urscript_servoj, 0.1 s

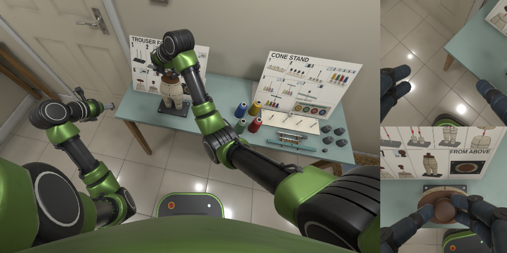R joints -29 36 92 21 -89 125, 644 98 1037, 34 -5 -94, -12 -99 1, 20, tips 0 -19 144, 12 17 145, -12 20 146. L joints 34 0 134 46 -105 94, 471 379 991, 45 21 -87, 43 -91 0, 82, tips 0 50 145, 12 -49 146, -12 -49 147. Torso joints 609. Base. Camera 96 2 1595, 46 0 -89, 1 -100 0
servoj([-0.4975, 0.6225, 1.6098, 0.3703, -1.5557, 2.1885]) # right
rq_move(214) # right
set_thumb([0.000, -0.019, 0.144]) # right
set_index([0.012, 0.017, 0.145]) # right
set_middle([-0.012, 0.020, 0.146]) # right
servoj([0.5893, 0.0006, 2.3353, 0.7948, -1.8334, 1.6456]) # left
rq_move(90) # left
set_thumb([0.000, 0.050, 0.145]) # left
set_index([0.012, -0.049, 0.146]) # left
set_middle([-0.012, -0.049, 0.147]) # left
set_torso([0.609])
set_base([0.000, 0.000, 0.0000])

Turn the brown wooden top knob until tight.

servoj([-0.6083, 0.6478, 1.5586, -0.1084, -1.4342, 2.7309]) # right
rq_move(244) # right
set_thumb([0.000, -0.013, 0.142]) # right
set_index([0.012, 0.014, 0.144]) # right
set_middle([-0.012, 0.015, 0.145]) # right
servoj([0.5877, 0.0012, 2.3352, 0.7939, -1.8328, 1.6463]) # left
set_base([0.000, 0.000, -0.0002])
